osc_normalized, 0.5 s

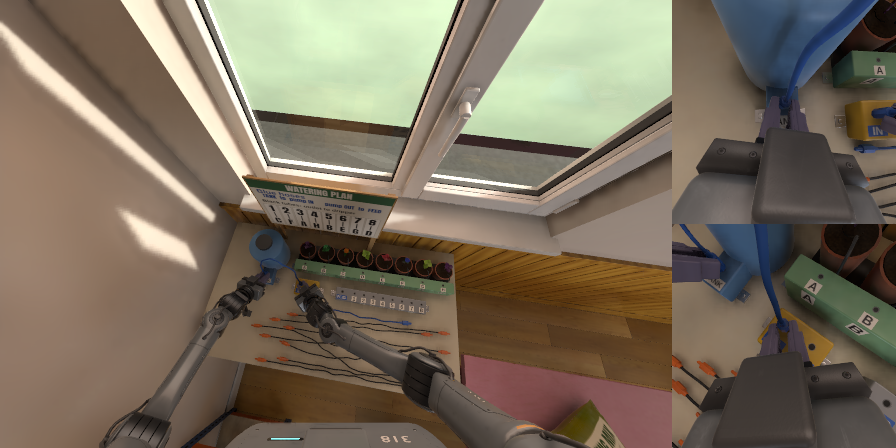R 363 141 66, 55 40 -73, 59 -81 0, 15. L 406 305 65, 64 -23 -73, -33 -94 1, 15. Base. Head 0 66. Camera 220 1 1021, 41 0 -91, 0 -100 0

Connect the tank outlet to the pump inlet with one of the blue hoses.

[0.012, 0.019, 0.031, 0.017, -0.022, 0.000, 0.99, 0.022, 0.004, 0.024, -0.001, -0.028, 0.005, 1.00, 0.003, 0.002, 0.000, 0.000, 0.000]
